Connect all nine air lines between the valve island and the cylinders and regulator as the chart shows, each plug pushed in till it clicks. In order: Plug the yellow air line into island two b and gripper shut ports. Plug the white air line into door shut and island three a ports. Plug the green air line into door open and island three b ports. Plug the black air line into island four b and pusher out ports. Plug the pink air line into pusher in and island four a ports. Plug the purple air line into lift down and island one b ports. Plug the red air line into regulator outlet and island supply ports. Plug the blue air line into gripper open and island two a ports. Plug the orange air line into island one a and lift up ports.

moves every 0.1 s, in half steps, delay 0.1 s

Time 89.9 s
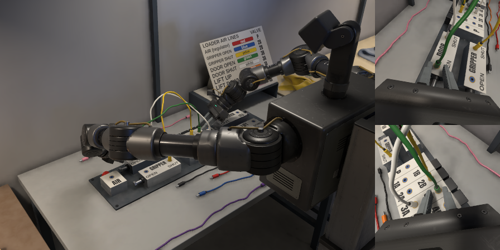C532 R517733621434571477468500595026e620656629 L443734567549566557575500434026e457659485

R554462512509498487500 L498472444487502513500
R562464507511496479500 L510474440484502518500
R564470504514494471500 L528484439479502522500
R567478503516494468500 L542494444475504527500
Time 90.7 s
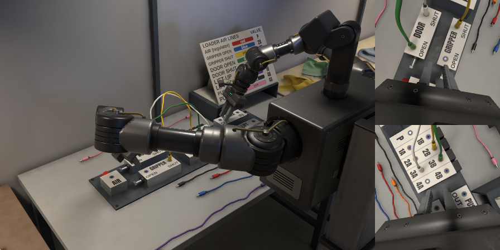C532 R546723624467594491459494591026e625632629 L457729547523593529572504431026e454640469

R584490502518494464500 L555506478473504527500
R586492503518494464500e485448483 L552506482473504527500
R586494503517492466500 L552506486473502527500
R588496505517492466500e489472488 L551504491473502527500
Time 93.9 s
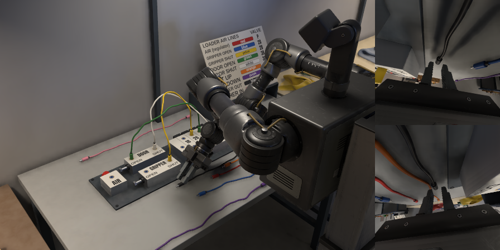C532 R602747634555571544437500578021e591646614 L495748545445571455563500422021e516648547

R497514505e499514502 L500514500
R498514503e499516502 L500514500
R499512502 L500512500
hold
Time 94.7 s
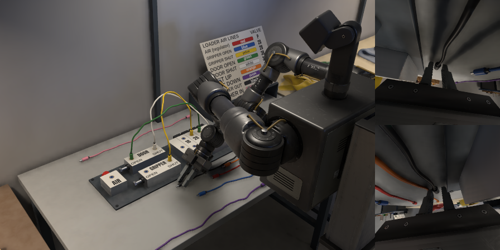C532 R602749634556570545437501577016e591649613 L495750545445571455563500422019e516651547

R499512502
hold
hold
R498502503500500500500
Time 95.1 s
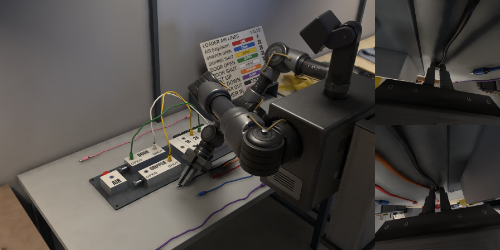C532 R602749634556570545437501577012e591649613 L495750544445571455563500422012e516651547

hold
hold
L499504502
hold
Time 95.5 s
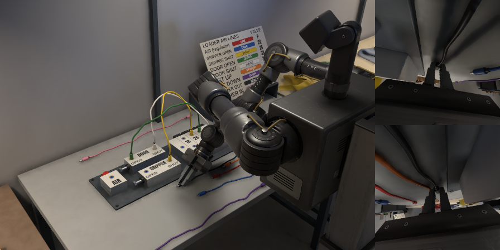C532 R601749634556570545437501577012e591649613 L495750545445570455563500423012e516651547

R499500502500500500500
hold
hold
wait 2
R500500500500500500515
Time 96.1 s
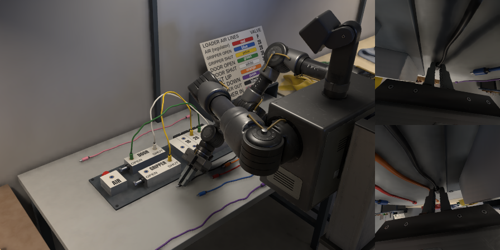C532 R601749634556570545437501577012e591649613 L495750545445570455563500423012e516651547

R500500500500500500514
hold
hold
hold
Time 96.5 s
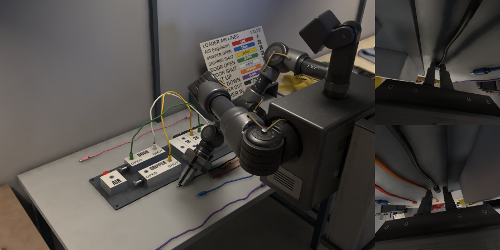C532 R602749634556570545437501577026e591649613 L495750545445570455563500423012e516651547

R499496497501500503500
R502488497499500504500
R505472496
R506460494
R504458493e503456499
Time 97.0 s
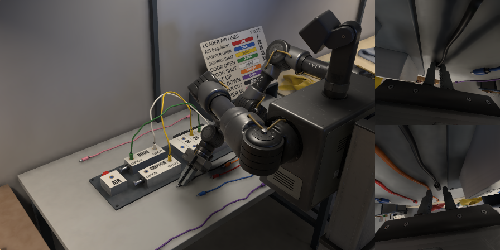C532 R602744633554571545437500577026e593644615 L495750545445570455563500423012e516651547

R504466493e494458491
R502480497e492474490
Re498490496
hold
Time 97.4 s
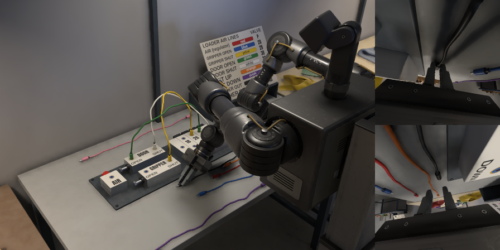C532 R603739632555571545437500577026e592638613 L495750545445570455563500422012e516651547

hold
hold
R496508502500498500495
R494516506500494500500
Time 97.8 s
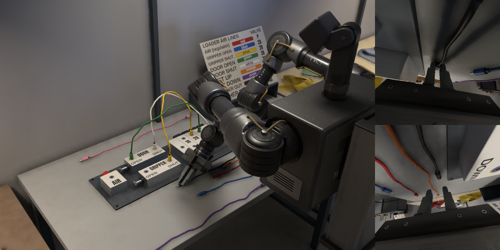C532 R603740633554571545436500577026e592638613 L495750545445570455563500423012e516651547

R493528507500492500500e501528506
R496534507500492500500e501538506
R499536502e499536502
R504530498e497528498
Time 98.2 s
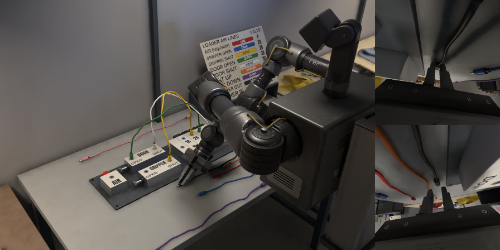C532 R602746634552571547433500574021e592645614 L495750545445570455563500423012e516651547

R502522497e502524501
R502518497
R501516498
R500512500
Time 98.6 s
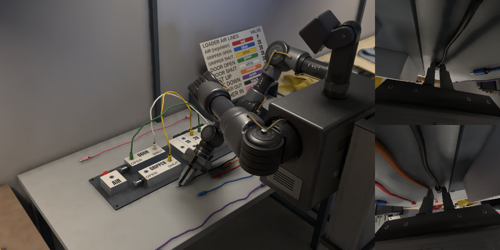C532 R603749633553571548433500574021e592648614 L495750545445571455563500422012e516651547

R500512500500500500479
hold
hold
hold
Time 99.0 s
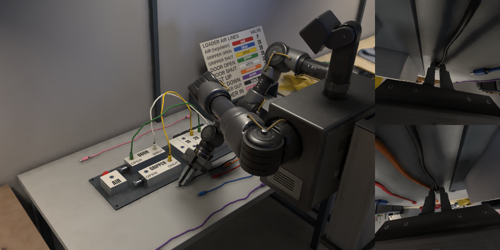C532 R603749633554570548433501574012e591649614 L495750545445571455563500422012e516651547

R498512503
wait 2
R496500502 L502492501
R494488501 L503478502
R498468496498500506500 L508460503503498499500
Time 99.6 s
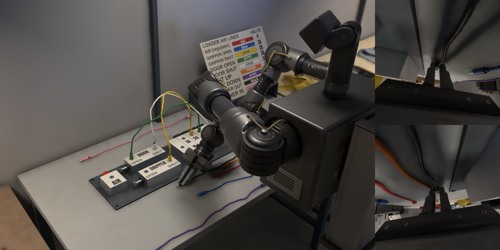C532 R602748633553570548433500574012e591647614 L495748545445571455563500422012e516649547

R503450488495502508500 L514446497507494500500
R508440481490504515500 L525440488512490500500
R513442477489506521500 L533440483514488500500
R517450478485506526500 L537448483520484499500e492430487
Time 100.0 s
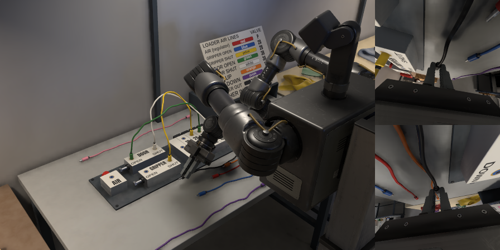C532 R604736629545579542435497576012e600635618 L501736543448575459568507427012e512638545

R520456480480508530500 L543454485523482498500e497428486
R520458484479508532500 L546458487524480499500
R518456488481508533500 L548460493524480499500
R512454493481508533500 L547460502524480499500
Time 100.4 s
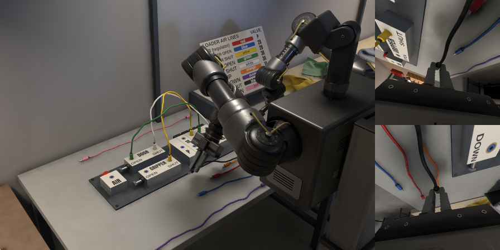C532 R607729626530591530439494579012e622622626 L509728541453581465576517437012e511625542

R504452501480508535500e646470518 L545460508524480499500e507448485
R500452507480508535500e649490513 L547458516524480499500e520438487
R497454515480508535500 L548460522524480499500e522444488
R492456519481508533500 L547462526525480497500
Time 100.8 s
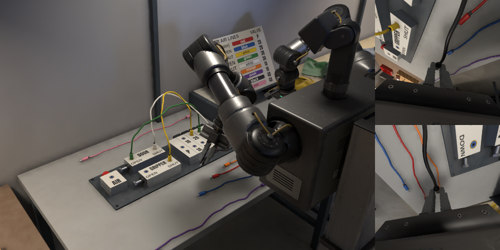C532 R608718628505599514446491584012e651618628 L519719545458587474585528455012e514614539

R486456522481508533500e614518493 L544464528527480499500
R480458523481508533500e600532493 L539466532526482500500
R478464526481508533500e586534492 L536466536524482499500
R476468530481508533500e566528490 L538468541524480499500
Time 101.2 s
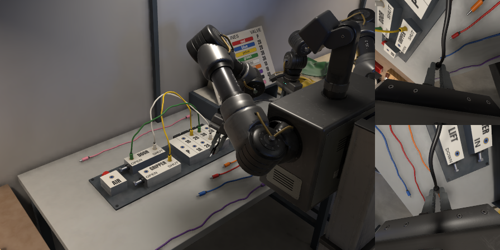C532 R604710632486599502452491588012e672622627 L526713550460590484589534470012e517608537

R471472529481508533500e554524490 L537470546525480497500
R467474529480508535500 L534474546525482497500
R464476529480508535500 L531474548526482500500
R463480528481508533500 L529478550526480500500
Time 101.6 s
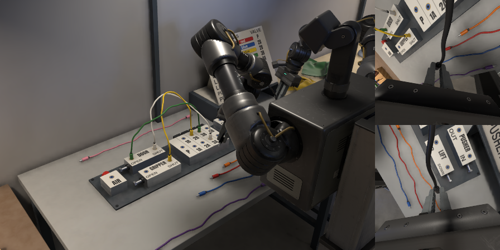C532 R598705638463592489459494591012e681628625 L533707560463593495592537489012e520604537

R460486529481508533500 L529480555526480500500
R456492527483506534500 L527484558527480499500
R455496525484506532500 L523486560527482499500
R451500523485506526500 L520490565527480499500
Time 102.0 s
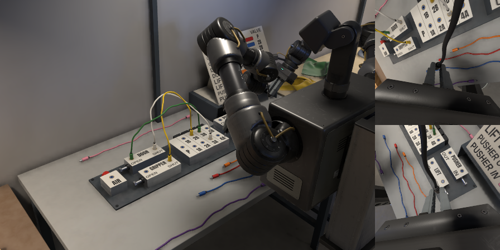C532 R589703643443580480464497593012e683634626 L539703572463593507593537509012e525603538

R448504521489506521500 L516494568529480500500
R443510518493504515500 L511502571529478500500
R442518515496504509500 L506506575532478499500
R440522511497502505500 L501514575532476499500
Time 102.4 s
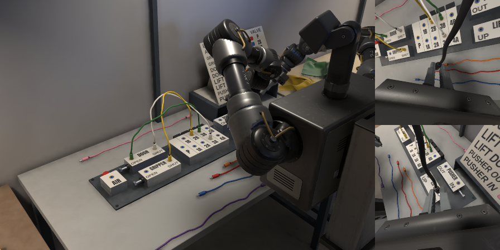C532 R577705648434571477468500595012e677639629 L541704588461590521589532533012e530607541

R442526508 L495520573532476499500
R445530505 L487526571533478500500e506550523
R446534503 L482532567533478500500e499560523
R446536498 L477540564533476500500e495568523
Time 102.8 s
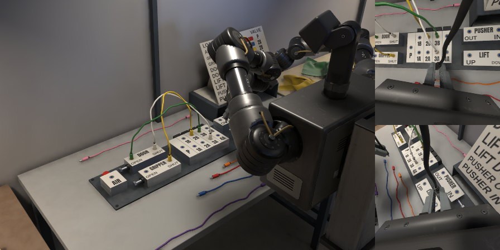C532 R567711649433571477468500595012e666642632 L539708601457585532583523551012e532616545

R450538496 L471544560532476499500e496570521
R452538493 L468548556532478499500e491574518
R453540491 L468548549532478499500e492578516
R459536490 L469546540529480500500e490576512
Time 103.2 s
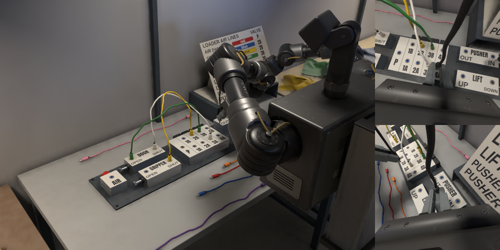C532 R556720647433571477468501595012e656647633 L533719613451576542572508569012e530631549

R465530492 L471540534526482500500e490568508
R476522494 L476530522519488500500e494548506
R484514495 L485518512512492500500e498530503
R495506497 L494508506e499516502
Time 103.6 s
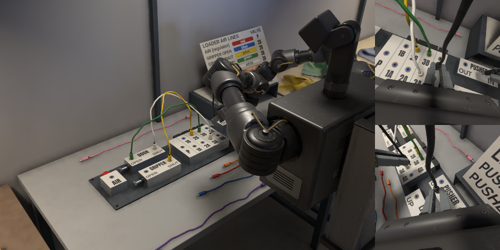C532 R551724646433571477468500595012e651650633 L529724618447571546566500575012e529641550

hold
hold
hold
hold
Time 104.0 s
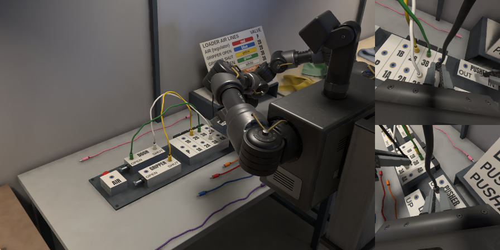C532 R551724646433571477468500595012e651650633 L528724618447571547566500575012e529642550

hold
hold
R494502498 L498502503
R487504498 L493504510
R475510498 L488508518
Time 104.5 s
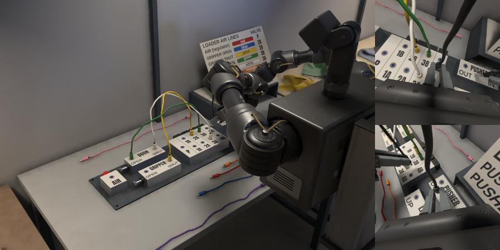C532 R550724646433571477468500595012e649650633 L528724618447571546566500575012e529643550

R467512500 L482512524e498522503
R462518499 L479518529e496532502
R461520498502500501500 L479520532e497536501
R466522497 L484522528e500536500
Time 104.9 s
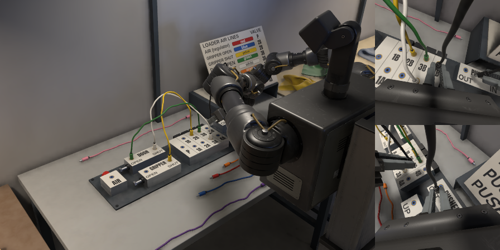C532 R544727646434571477467501595012e642653633 L524727624447571546566500575012e529648550

R475520498 L490522520e500532500
R488524500 L493524510e498530499
R496520499 L498522503
R500518500 L497518501502500501500
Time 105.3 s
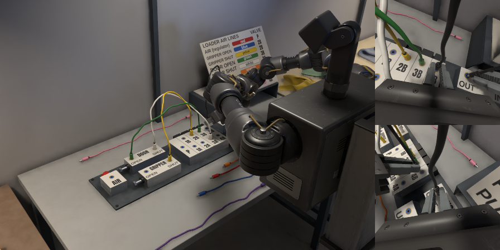C532 R539732646433571477468500595012e638656632 L522732627447571546566500575012e529654550

R501518498 L501516498
R500516500 L499514497e497518498
R500514500 L499516497e497518498
hold
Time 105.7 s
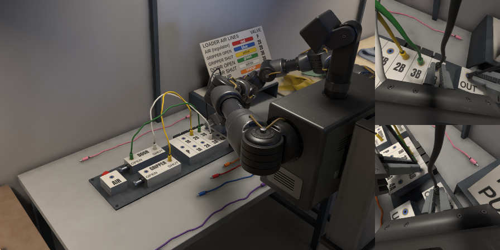C532 R539734646433570477467499595012e638658632 L523734628447570548566499575012e529657550

hold
hold
R500514500 L499512497
R500522500 L499522497e501518498
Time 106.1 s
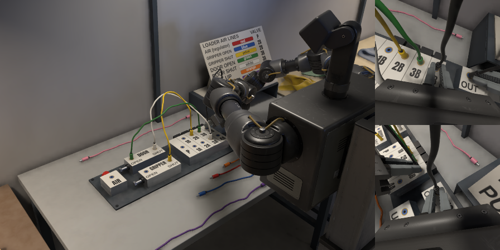C532 R539735646432570477467499595012e638658632 L523735628447570548566499575012e529657550

R500528500 L499528497e498528496
R500532500 L498530496e498528496
R498526499 L498526496e499520497
Le499518497
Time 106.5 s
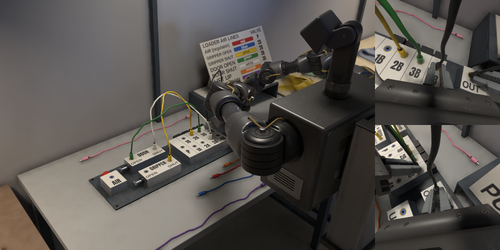C532 R539736645431569477467499595012e637660632 L523736627446568549566499575012e528661549

R500518500 L499518497
R500510500499500494500 L499510497e492510497
R500502500 L499506497
R500498500 L498502496
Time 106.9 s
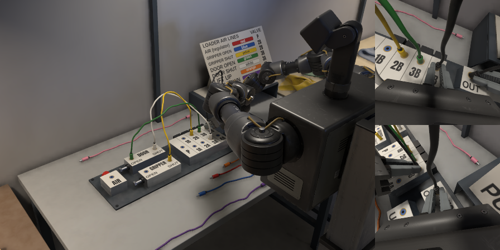C532 R539736646432569477467499595012e638659632 L523736628446569548566499575012e527662549

R498500499
R498504499 L498502496
hold
hold
